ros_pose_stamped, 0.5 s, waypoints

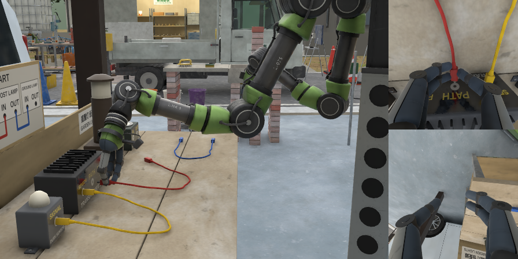R 539 -261 952, 33 -3 -94, -57 79 -22, 46, tips 0 -32 146, 12 31 147, -12 31 147. L 458 636 874, 10 10 -99, -36 93 5, 8, tips 0 15 144, 12 -10 146, -12 -10 146. Base. Camera -399 1438 1290, 56 -79 -23, -82 -58 -1
right_pose: {position: {x: 0.5390, y: -0.2607, z: 0.9515}, orientation: {x: -0.314, y: 0.935, z: -0.067, w: 0.152}}
right_gripper: {position: 0.0465}
right_thumb: {thumb_x: 0.0000, thumb_y: -0.0324, thumb_z: 0.1457}
right_index: {index_x: 0.0115, index_y: 0.0312, index_z: 0.1466}
right_middle: {middle_x: -0.0115, middle_y: 0.0312, middle_z: 0.1466}
left_pose: {position: {x: 0.4584, y: 0.6361, z: 0.8741}, orientation: {x: -0.183, y: 0.981, z: 0.038, w: 0.059}}
left_gripper: {position: 0.0078}
left_thumb: {thumb_x: 0.0000, thumb_y: 0.0147, thumb_z: 0.1437}
left_index: {index_x: 0.0115, index_y: -0.0105, index_z: 0.1459}
left_middle: {middle_x: -0.0115, middle_y: -0.0099, middle_z: 0.1459}
base: {forward: 0.0000, left: 0.0000, turn_left: 0.000}

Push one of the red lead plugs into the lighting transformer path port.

right_pose: {position: {x: 0.5389, y: -0.2609, z: 0.9515}, orientation: {x: -0.314, y: 0.935, z: -0.067, w: 0.152}}
right_gripper: {position: 0.0467}
right_thumb: {thumb_x: 0.0000, thumb_y: -0.0325, thumb_z: 0.1458}
right_index: {index_x: 0.0115, index_y: 0.0316, index_z: 0.1467}
right_middle: {middle_x: -0.0115, middle_y: 0.0316, middle_z: 0.1467}
left_pose: {position: {x: 0.4799, y: 0.6475, z: 0.8742}, orientation: {x: -0.177, y: 0.982, z: 0.039, w: 0.057}}
left_gripper: {position: 0.0000}
left_thumb: {thumb_x: 0.0000, thumb_y: -0.0038, thumb_z: 0.1354}
left_index: {index_x: 0.0115, index_y: 0.0066, index_z: 0.1378}
left_middle: {middle_x: -0.0115, middle_y: 0.0081, middle_z: 0.1369}
base: {forward: 0.0001, left: 0.0000, turn_left: 0.000}
